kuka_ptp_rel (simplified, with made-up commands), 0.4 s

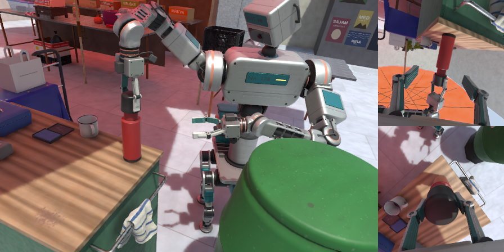R joints 9 131 -8 92 -81 102 -164, 436 -612 1101, 0 -1 -100, 78 63 0, 71. L joints 68 -4 -77 93 -121 26 -11, 420 -356 1001, -2 -99 -14, 100 -2 1, 112. Torso joints 222. Camera 1295 -451 1510, -86 7 -50, 3 100 9

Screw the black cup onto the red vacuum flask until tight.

R: PTP_REL {A1 -0.02, A2 -0.80, A3 -0.38, A4 0.83, A5 -0.21, A6 -1.18, A7 2.22}
R: GRIP(61.2)
